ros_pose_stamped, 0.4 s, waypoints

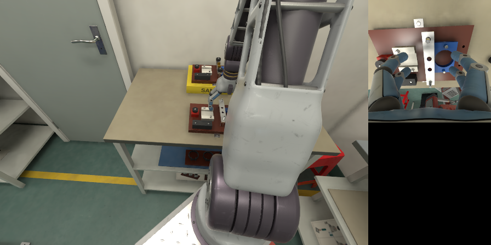R 590 -325 73, 1 0 -100, -69 -72 0, 87, tips 18 -52 147, 18 52 147, -18 52 147, -18 -52 147. Base. Camera 287 141 543, 52 -42 -74, -63 -78 0
pose: {position: {x: 0.5902, y: -0.3252, z: 0.0733}, orientation: {x: -0.928, y: 0.373, z: -0.002, w: 0.001}}
gripper: {position: 0.0872}
thumb: {thumb_x: 0.0183, thumb_y: -0.0516, thumb_z: 0.1469}
index: {index_x: 0.0184, index_y: 0.0516, index_z: 0.1470}
middle: {middle_x: -0.0184, middle_y: 0.0519, middle_z: 0.1468}
ring: {ring_x: -0.0184, ring_y: -0.0520, ring_z: 0.1469}
base: {forward: 0.0000, left: 0.0000, turn_left: 0.000}

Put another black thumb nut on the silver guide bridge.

gripper: {position: 0.1261}
thumb: {thumb_x: 0.0183, thumb_y: -0.0735, thumb_z: 0.1469}
index: {index_x: 0.0184, index_y: 0.0736, index_z: 0.1470}
middle: {middle_x: -0.0184, middle_y: 0.0739, middle_z: 0.1468}
ring: {ring_x: -0.0184, ring_y: -0.0740, ring_z: 0.1469}
base: {forward: 0.0001, left: 0.0001, turn_left: 0.000}
